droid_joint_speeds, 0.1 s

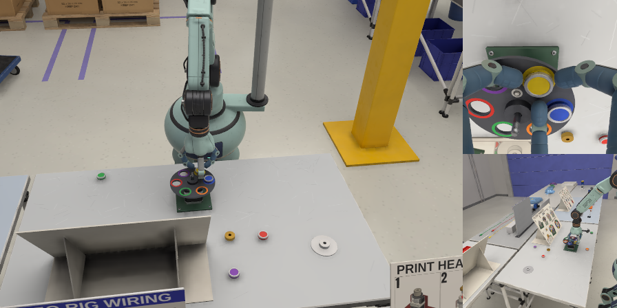R joints 0 9 124 0 39 -67, 364 0 83, 0 0 -100, 39 92 0, 35, tips 0 -27 132, 22 11 132, -22 12 132. Torso joints 268. Base. Camera 1454 64 990, -79 2 -61, 1 100 2

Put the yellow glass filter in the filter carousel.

[0.10, -0.31, 0.15, 0.02, 0.16, 0.23, 0.74, 0.000, 0.012, 0.003, 0.000, 0.000, 0.000, 0.000, 0.000, 0.000, 0.000, 0.000, 0.000, 0.00]
